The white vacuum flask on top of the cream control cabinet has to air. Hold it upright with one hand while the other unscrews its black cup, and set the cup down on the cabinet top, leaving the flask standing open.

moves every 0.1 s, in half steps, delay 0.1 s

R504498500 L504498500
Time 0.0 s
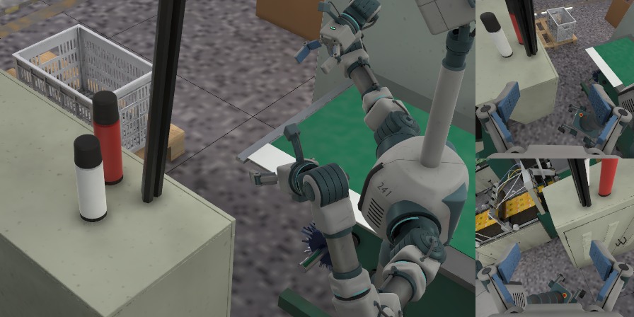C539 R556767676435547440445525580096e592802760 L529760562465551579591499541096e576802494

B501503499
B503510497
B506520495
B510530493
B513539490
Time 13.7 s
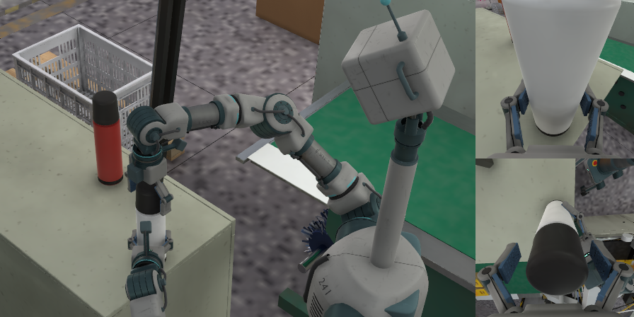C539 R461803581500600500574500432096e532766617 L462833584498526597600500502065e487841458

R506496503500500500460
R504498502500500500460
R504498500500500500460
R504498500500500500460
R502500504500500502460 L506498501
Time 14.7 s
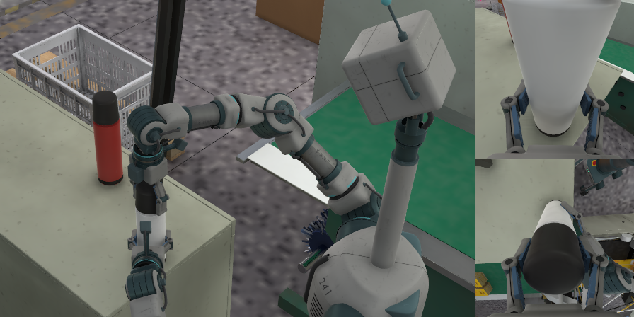C539 R462803581501600500574500432064e532766617 L462833584498526597600499502064e487841459

R502500504500500502500
hold
hold
hold
R502498502500478500500 L504498500500504500500
R502498502500452500500 L506498501500508502500
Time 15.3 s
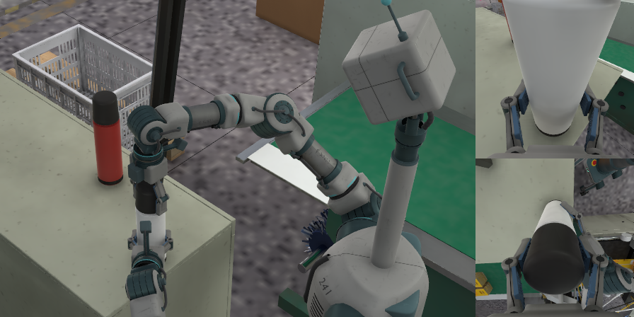C539 R462803581501600500574499433064e531766618 L462833584498526597600500502064e487841459

R502500502502418500500 L506498501500518502500
R502498502502396498500 L508498501500524502500
R504498502502386498500 L508498501500524500500
R504500504500388498500 L508498503498520502500
R504500504502390498500 L508498503498518502500
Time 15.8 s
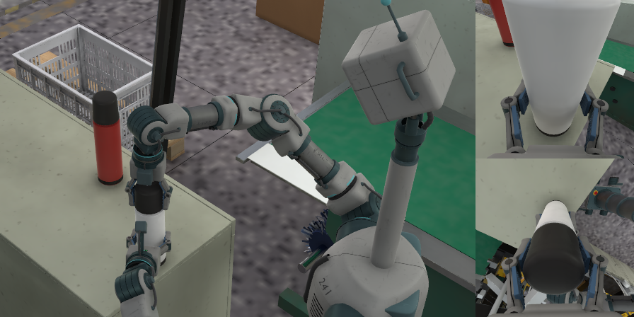C539 R462803581499600500600501510064e529770621 L462833584512526596599499488064e487845463

R504500504502390496500e484516494 L508498503500518502500
R502500504502392496500 L508498503500518502500
R502500504504390496500 L508498501500520502500
R502500504504390498500 L506498501500520504500
R501500506504390498500 L506498503500518504500
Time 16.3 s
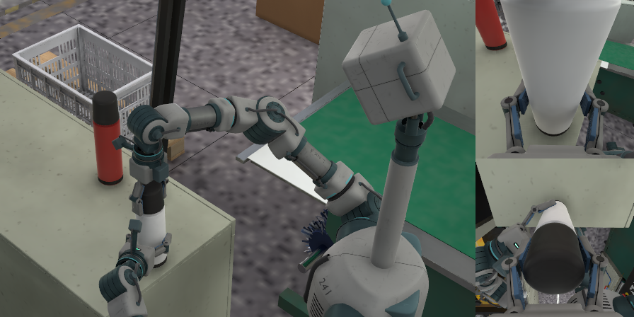C539 R462802581500600498543501590064e526774622 L463833583528525593596499471064e486847470

R503500506504392498500 L506498503498518502500
R503500506504392498500e495504491 L506498501498518502500
R502500504504390500500 L506498501498518502500
R502500504506390501500e495504491 L506498501498518502500
R499500506506392501500e499498490 L506498501498518500500
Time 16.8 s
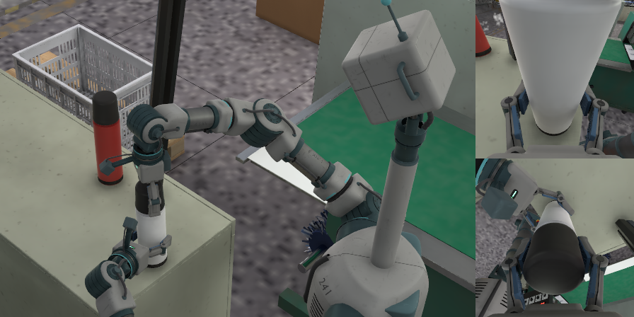C539 R462802581501600497446503584064e525775622 L463833584543525587590500456064e485846476

R499500506506392503500 L504498500498518500500
R499500506504390504500e496502496 L504498500498518500500
R500500504504392504500e501498494 L506498501498518500500
R500498502504392504500 L506498499500518498500
R500496502502390502500e498500496 L506496499500518498500
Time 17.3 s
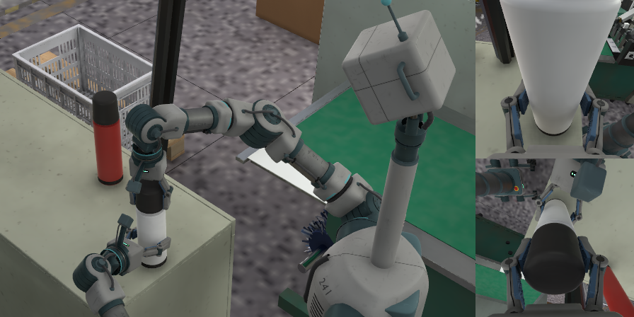C539 R462802581502600499400502499064e525775621 L463833583556526579581500442064e484843485

R500494504500390502500 L508496501500518500500
R502494504500392502500e497496494 L508496501500518500500
R502492502500392500500e503496490 L508498501500518502500
R502490502500392500500 L508498501500518502500
R504490502500390500500e497502494 L508498499500518502500
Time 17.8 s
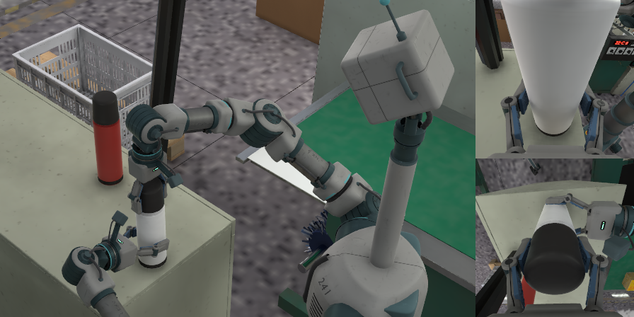C539 R462802581501600500449500414064e525775621 L463833583569525568571499429064e483838494

R504490502500392500500e497500492 L508498499500518502500
R504490502502404500500e493504491 L508498499500516504500
R504490500502422500500 L506498499500512504500
R502496498500454500500 L506498497502508502500
R502498498500484500500
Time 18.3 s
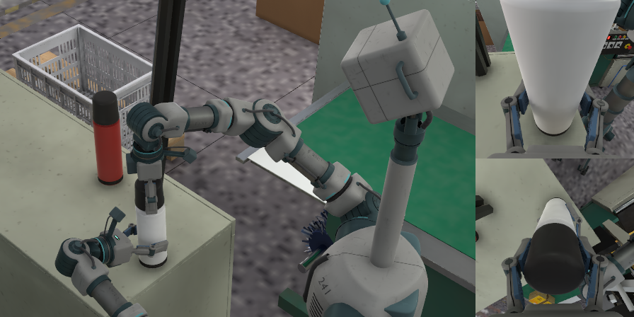C539 R462801581500600500531500405064e525775621 L464833583577526558560500420064e484834503

L506496499
L506496499500500502500
R504492500
R504470500
R504444498
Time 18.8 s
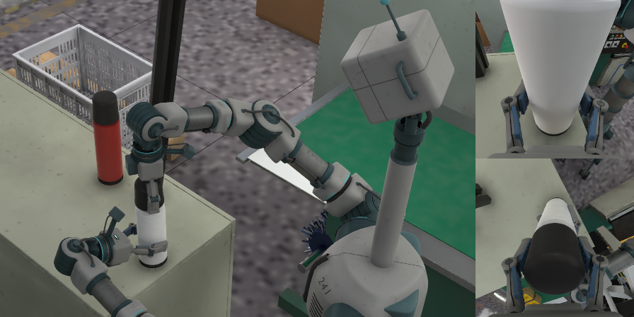C539 R462798582500600500534499406064e525774620 L464833583578526557559499419064e484833503

R504430496
R504434496e509470433 L504496498
R504458498e511474449 L493488507500490500500
R506482499e502492476 L482482518500482500500
L469484529500474500500
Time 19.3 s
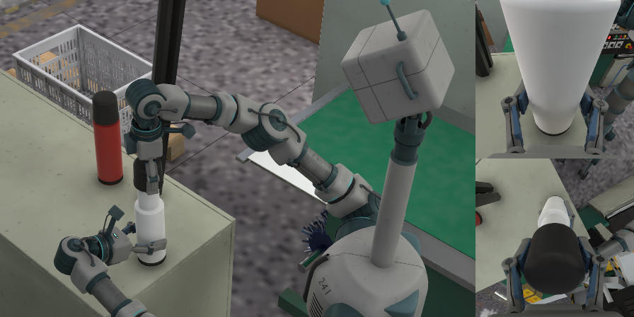C539 R462786581500600500534500406064e528768609 L461832585574526562564500423064e484832503

R504498502 L462492538500468500500
L460496540500466502500
L458494540502464502500
L458490538502464502500
R506502501 L460486538500464500500
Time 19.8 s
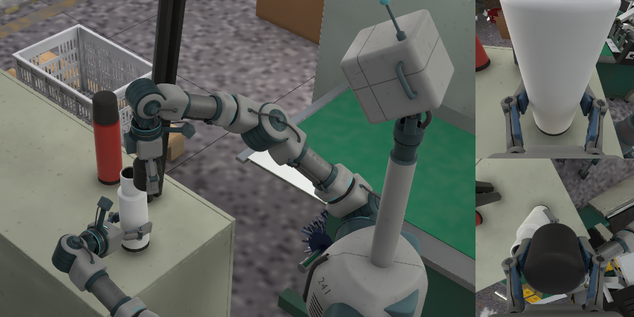C539 R461786581500600500534500406064e528768609 L449831596552526581584500446064e484831504

R508528505500504500500 L460484540500464500500
R511560511500506500500 L458484540502464500500
R511586513500506500500 L458486542502464502500
R507598509498504500500 L458488542500464502500
R506602503498504500500 L458490540500464500500
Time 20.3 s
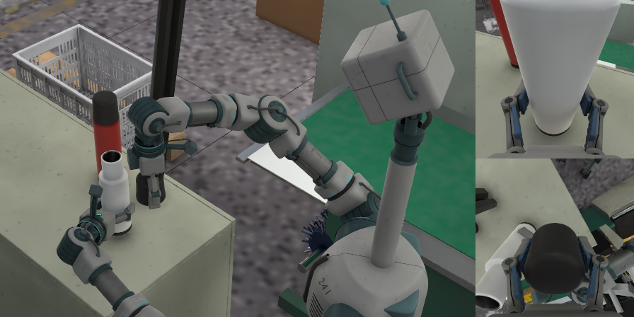C539 R462804583500600500530500405064e528772624 L437828608524526593597500476064e484830506

R506602501e490534539 L458492538502464500500
R506602501500502500500e489534531 L460494538502464502500
R506600499e485540527 L460494536500464502505
R504594498e484540520 L465500531500466502500
R504586498498502500500 L471506527502472502500
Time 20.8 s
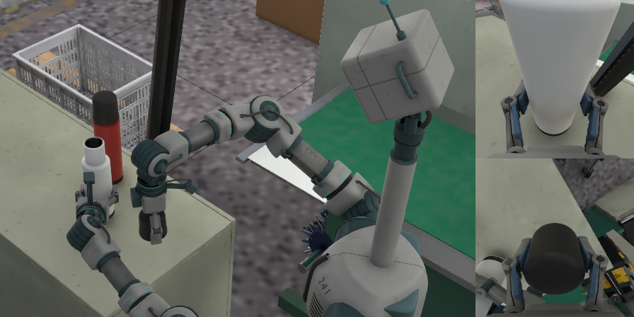C539 R463832584500600500528500404064e526781633 L425829619493527596600500507065e486828511

R504572496 L482516516502482500500
R502556498 L493524505500490500500
R502542496 L498518496
R505532494
R504516496 L505498492500498500500
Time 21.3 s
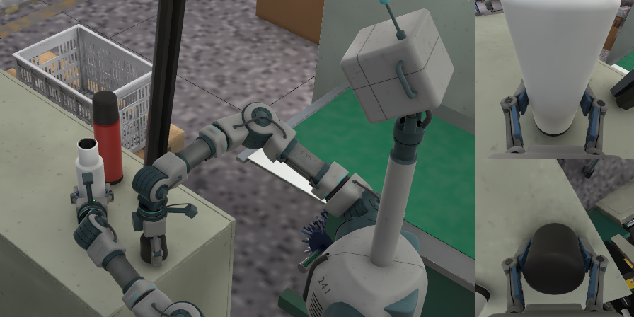C539 R463847584500600499527499404064e524788636 L421833622485526595599500516065e487830514

hold
hold
R502508496504500498532 L502498496500500500531
hold
hold
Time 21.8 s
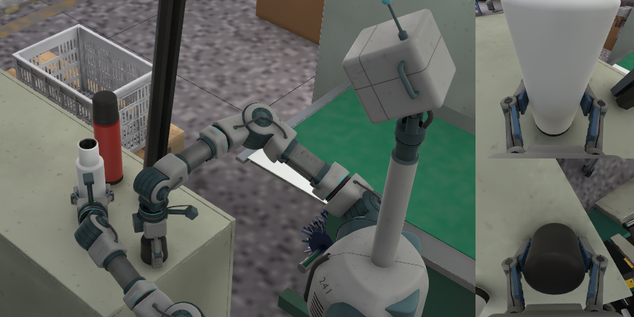C539 R463848584500600499526499404072e523789636 L421834622484526595599501517075e487830514

R502502496502500500500
hold
hold
R504490498 L507494489
R504462498 L512490461
